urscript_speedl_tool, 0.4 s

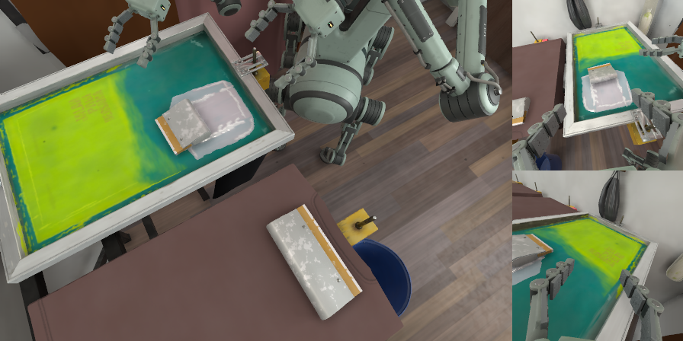R -317 517 511, -42 40 -81, -89 0 46, 87. L 13 430 406, -72 62 -31, -45 -7 89, 116. Camera 1332, 0 93 37, 100 0 0

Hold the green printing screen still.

speedl(in_tool([0.034, 0.125, 0.066, -0.49, -0.28, 0.35]), a=5) # right
rq_move(74) # right
speedl(in_tool([0.034, 0.050, 0.184, 0.21, 0.07, -0.04]), a=5) # left
rq_move(0) # left
